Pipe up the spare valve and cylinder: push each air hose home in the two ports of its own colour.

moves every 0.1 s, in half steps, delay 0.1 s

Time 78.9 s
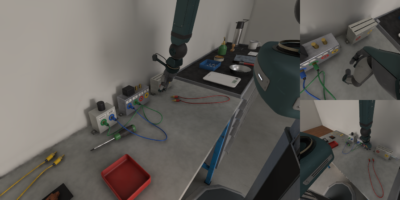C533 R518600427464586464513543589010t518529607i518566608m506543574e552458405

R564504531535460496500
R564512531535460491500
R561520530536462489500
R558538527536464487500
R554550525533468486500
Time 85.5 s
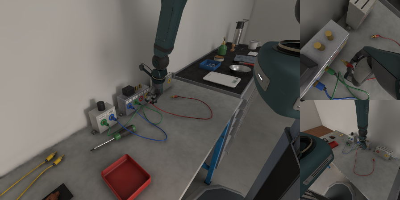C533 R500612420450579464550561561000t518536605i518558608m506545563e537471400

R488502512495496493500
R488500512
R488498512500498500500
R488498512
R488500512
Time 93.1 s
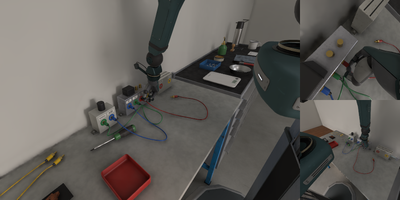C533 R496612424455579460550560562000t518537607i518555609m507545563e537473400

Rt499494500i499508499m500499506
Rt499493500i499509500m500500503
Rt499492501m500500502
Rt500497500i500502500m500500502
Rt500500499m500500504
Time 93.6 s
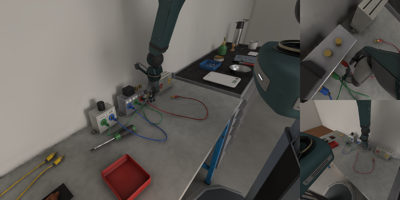C533 R497612423455579459551560562009t518530607i518564608m507544570e537473400

R501500502t500501500i500499500
hold
hold
hold
R510480509500504500500t500499500i500501500
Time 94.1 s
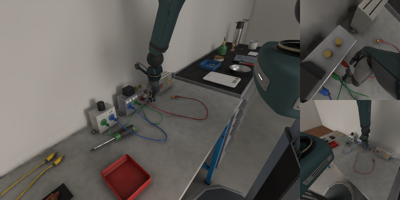C533 R497612424455579459551560562008t518530607i518563608m507544574e537473401

R522460516500506500500
R542446517503500501500
R558444514506492504500
R559460520512480508500
R557484530519468509500
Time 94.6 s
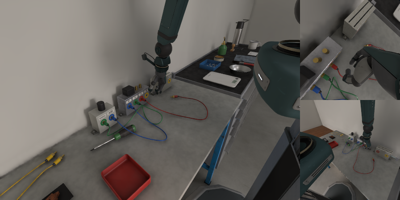C533 R509600428454580461546559567009t517530606i518564608m507544574e546461402

R553498536525460507500
R552500539527458506500
R553498538529458503500
R555498537530458500500
R553502538533458496500
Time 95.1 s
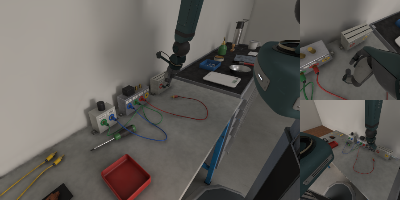C533 R523600438465588467512539591009t517530606i518564608m507544574e556459409

R553504536534460494500
R553512536535462491500
R552522534534462488500
R548538531533464486500
R545550528533468486500
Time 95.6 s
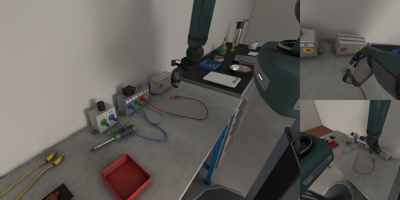C533 R537605448483598487479509597009t517530606i518564608m507544574e562465417

R536550524528476488500
R525540518519484489500
R515522509510492493500
hold
R502500499500500500500
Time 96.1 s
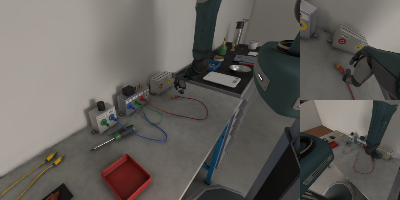C533 R543614453491600500466497594009t517530606i518564608m507544574e564474422

hold
R498502501
R493514499500498500500
R487528495500496500500
R487536495
R491536495500498500500
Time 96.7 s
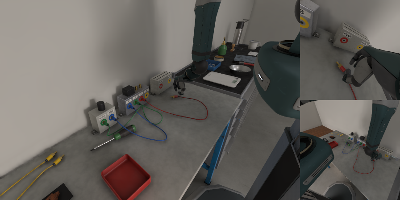C533 R542618452491600500465497594009t517530606i518564608m507544574e562479422

R497532497
R499526498
R500514500
R500504500
hold
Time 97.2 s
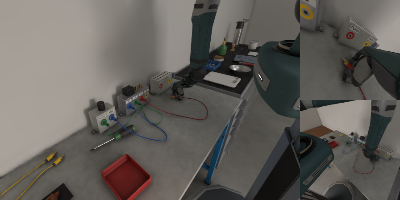C533 R541624451491600500464497593009t517530606i518564608m507544574e561485423

hold
Rt500505500i500495500
hold
Ri501495500
Rt500501501i500499500
Rt500499500i500498499
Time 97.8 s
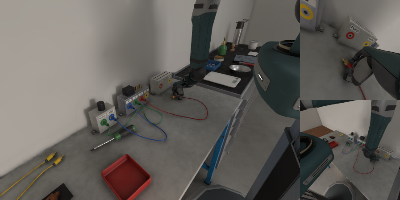C533 R541624452491600500464497593003t517533606i518560608m507544574e561485423

Rt500501499i500496498m500500497
Rt501503498i501495497
Rm500500497
Rt501505498i501495498m500500497
Rm500500497
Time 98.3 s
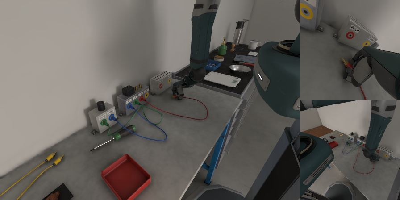C533 R541624451491600500464497593002t518534605i518559607m507544570e561485423

Rt500504499m500500497
Rm500500497
hold
Rm500500497
hold
hold
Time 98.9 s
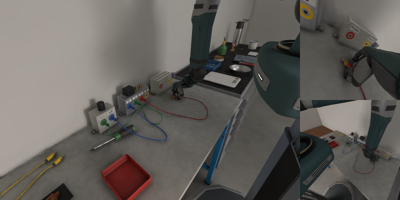C533 R541624451491600500464497593002t518534605i518559607m507544565e561485423

R500480500498502501500t501510496i502490495m500501499
R500458500494506502500t502517491i503483490m500501500
R497452499485518506500t503520488i504481488
R498458496472532512500t503521487i503480487m500500499
R498466496467540514500
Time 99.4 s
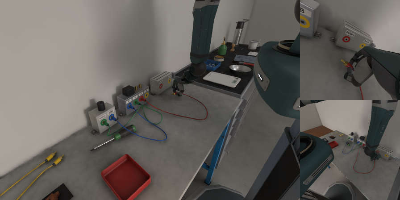C533 R540616451487599493473503596001t517535605i519557607m507545564e563475421

R498474496466544512500
R498480496465546511500t504520488i504480487
R498484494466548508500
R498488494468548507500
R498494494469550505500
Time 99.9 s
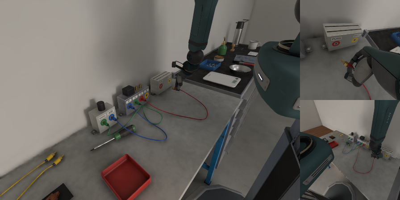C533 R539610449468591472513533593000t516536605i518557608m507545563e564467419

R496498495468550503500
R492502497471548499500
R480506509476542500500
R467512521481534497500
R460514528488520498500
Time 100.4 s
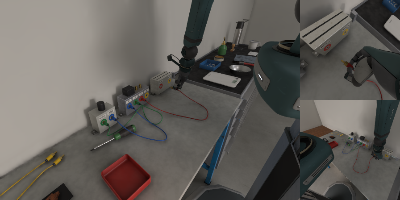C533 R535610449454582467549555568000t516536605i518557608m507545563e562469418

R463514529
R478508520
R492502508
hold
hold
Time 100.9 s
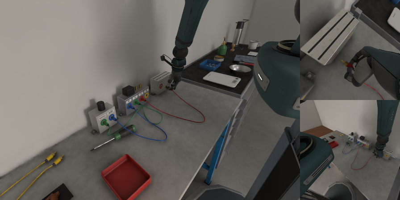C533 R529612454452581467553557563000t516536605i518557608m507545563e559473419

R495502504494500496500
R489502509488500492500
R486502513489500494500
R484500513
R491500508
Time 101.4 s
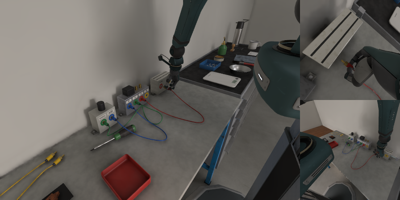C533 R526613456455581461555559559000t516536605i518557608m507545563e558476419

hold
hold
R499500503500498500500
R497500503
R493500505500498500500
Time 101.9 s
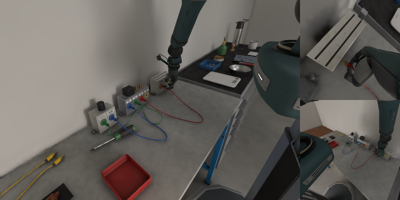C533 R525613457456581461554559560000t516536605i518557608m507545563e558477419

R492500508
R491500508t505520489i505480486
R492500508
R495500504
hold
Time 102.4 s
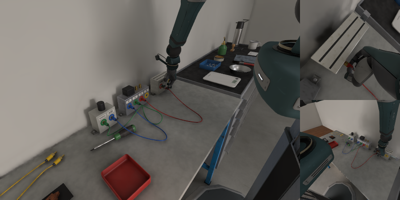C533 R524613458456581461554559560000t516536605i518557608m507545563e557478419

hold
R492498508t506525484i506476481
R489498509t507526483i507475480
R487498510t507527482i507474479
R487498510
hold
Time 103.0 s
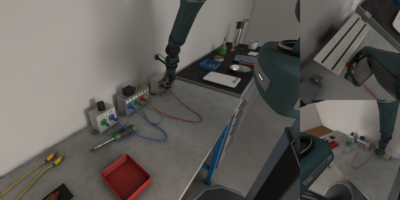C533 R523613459456581461554559560000t516537605i518558608m507545563e557479419

R489498509
hold
R491498508
Rt506521487i505479485
R492498508t502507497i502492496
R495498504t500499500i500501500
R497500503t500497501i499502500
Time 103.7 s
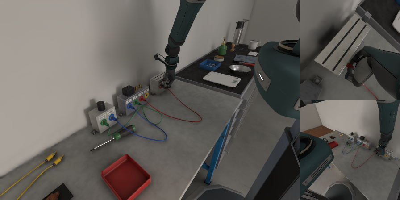C533 R522613459456581461554559560001t515536605i519559608m507545563e557479419

R500500500t500497500i499502499
R507500495500498500500
R514498492t500498499
R518498490503496501500t501500500
R518498492
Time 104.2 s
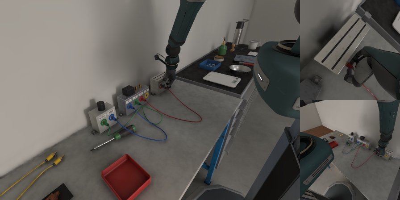C533 R524613458456581461553559561006t515532605i518561608m507545563e558477419

R511498495503496501500i500501500m500499503
Rt501499501m500500506
R500500500500500500500m500500506
Rt501499501m499500506
Rt501505500i500495500m499499506
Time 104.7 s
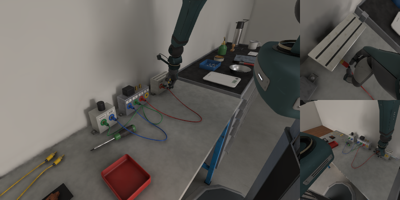C533 R526612458456581461552558563006t517532606i518562608m507544569e559476419

Rt501505500
Ri501495500
R498500501i501495500
Rt500501500i501495500
Rt500501500i500495500
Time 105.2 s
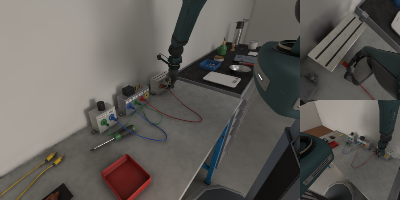C533 R526612458456581461552558563000t517536606i519556608m506543574e559476419

Rt501503498i501494497
Rt502515490i503484488m500500498
Rt504523484i505478482m500500497
Rt504523484i505478482m500500497
Rt504523484i505477482m500500497
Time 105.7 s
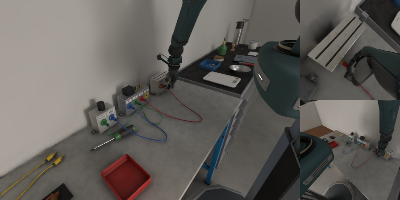C533 R526612458456581461552558563000t517537606i519554608m506543571e559477420

Rt504524483i506477481m500500497
Rt504525482i506476480m500500497
Rt504526481i506476479m500500497
Rt505527479i506475478m500500497
R495498504
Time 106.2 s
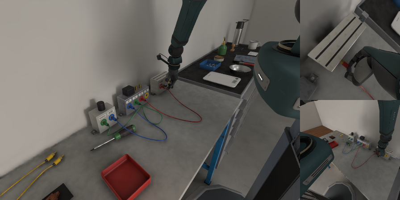C533 R526612458456581461552558563000t517538607i519553609m506543567e558477419

R493498505t505528478i507474476m500501498
R489496509
R486494513t506528477i507473475m500501498
R483494516t506529476i507472474
R480494519
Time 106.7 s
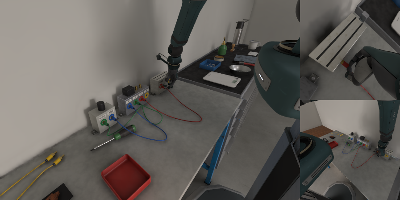C533 R525612458456581461552558562000t516539607i519554609m506545564e558477419

R481494517
R477494518t507529475i508471473m500501499
R478494520
R480494519
R487496514
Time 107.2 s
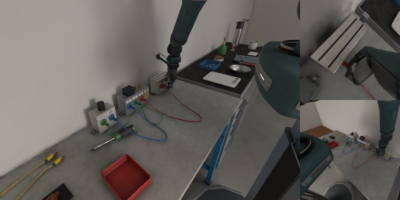C533 R525612458456581460552559562000t516540608i518554610m506546563e558478419

R496500506
R501502502
R506504498
R505504496
Rt506527476i508472474
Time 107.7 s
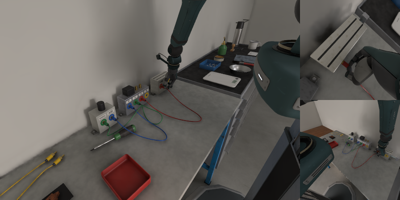C533 R525612458456581461552558563000t517539608i519554610m506546563e558476419

R504502498
Rt506529474i508471472
Rt506529475i508472473
R506502498t504522484i505478481m500500502
Rt502506494i502494493m500498507
Rt501493499i500508498m500499507
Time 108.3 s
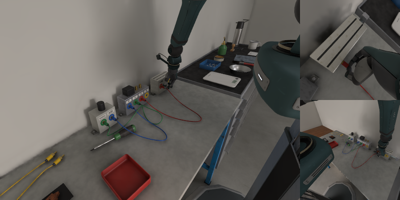C533 R525612458456581461552558563000t517539608i519554609m506545565e558477420

Rt500491499i498510498m500499508
R501500497t499491500i498510500m500500506
Rt500496500i499504500m500500502
Rm500500502
Rt500501500m500500501
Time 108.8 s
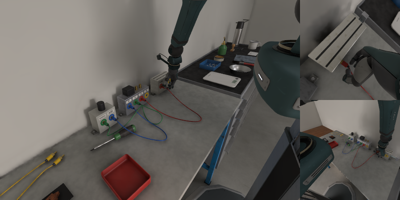C533 R526612458456581461552558563009t518530606i518564607m506544574e559477420

hold
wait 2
R513478510500504500500
R522452515
R521432498503500501500
R510422472503494501500
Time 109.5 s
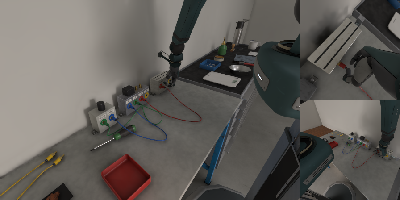C533 R528606459455581462553558562008t518531606i518564607m506544574e562469418

R476418449507480501500
R441422434511466504500
R423426427511460504500
R419430424511458504500
R416442421511456506500
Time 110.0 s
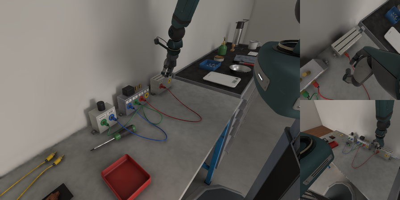C533 R517585444463583459533554578008t518531606i518564607m506544574e558449403

R410454417513454505500
R404472413513454505500
R402486409514452507500
R401496408514452507500
R400498406513452510500
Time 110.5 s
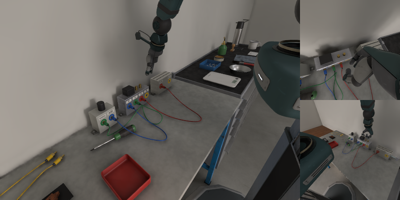C533 R494576421477587456492544590008t518531606i518564607m506544574e548445388

R400500406513454510500
R402500405513456510500
R402500405514456512500
R402500405514456512500
R402500405514458512500
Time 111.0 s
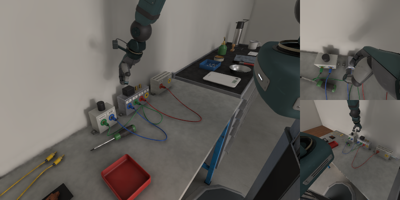C533 R469576397488591460451530582008t518531606i518564607m506544574e537448375

R402504405514460512500
R405514406514462512500
R408530409512464512500
R416554416512468512500
R424574424512470512500
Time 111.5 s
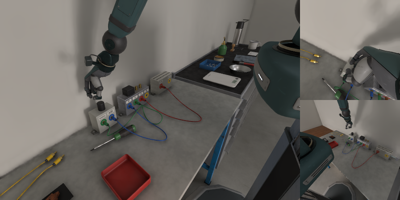C533 R444580373492594468423515562008t518531606i518564607m506544574e525461363

R430588430510474513500t500499500
R435594435509476511500
R436596438509478511500
R440592443509480511500
R453576453507484510500
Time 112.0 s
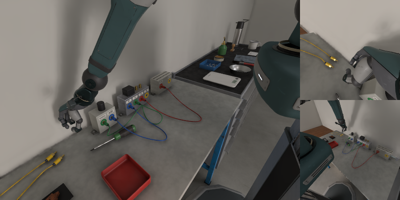C533 R426604355490596475409502542009t517530606i518564607m506544574e515489355

R466556467505490507500
R482530484502494504500
R494512496
hold
hold
